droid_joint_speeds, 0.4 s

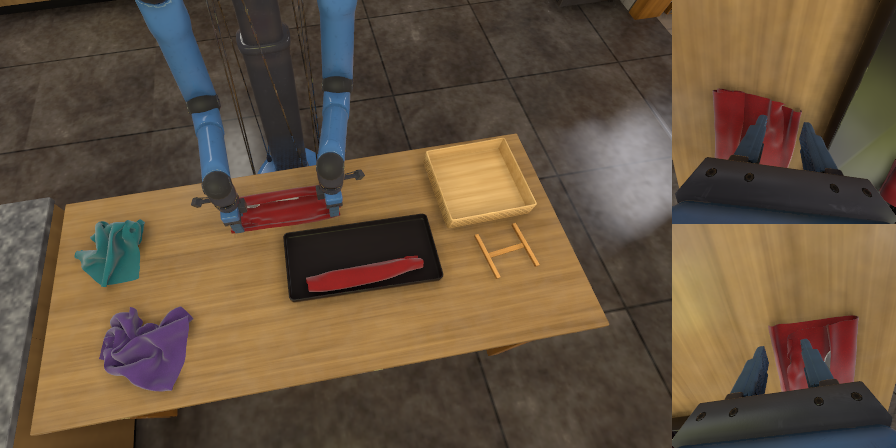R joints -6 1 100 0 -102 -84, 435 -179 39, -2 0 -100, -100 0 2, 47. L joints -14 2 98 0 -102 -76, 436 124 40, -2 0 -100, 100 0 -2, 47. Torso joints 757. Base. Camera 1029 44 1121, -44 6 -90, 19 98 -2

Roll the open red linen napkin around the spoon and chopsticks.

[0.00, -0.01, -0.04, 0.00, 0.06, 0.00, 0.50, 0.01, 0.01, -0.07, 0.00, 0.06, -0.01, 0.50, 0.000, 0.000, 0.000, 0.000]
